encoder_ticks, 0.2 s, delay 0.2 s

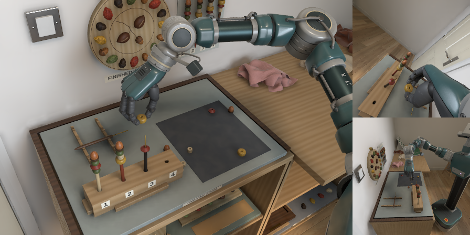R joints 120 43 -112 88 125 -56 -24, 584 -93 217, 0 0 -100, 49 87 0, 19, tips 15 29 124, 24 63 125, 6 63 125, -10 42 56, -22 41 51. Torso joints 579. Base. Camera 224 427 785, 33 -66 -67, -87 -49 5
3416,2540,775,3054,3474,1412,1776,19,15,29,124,24,63,125,6,63,125,-10,42,56,-22,41,51,579,0,0,2048

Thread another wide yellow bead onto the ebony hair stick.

3443,2536,780,3118,3455,1428,1851,4,16,39,121,23,58,124,6,59,123,-11,42,56,-21,41,51,579,0,0,2048
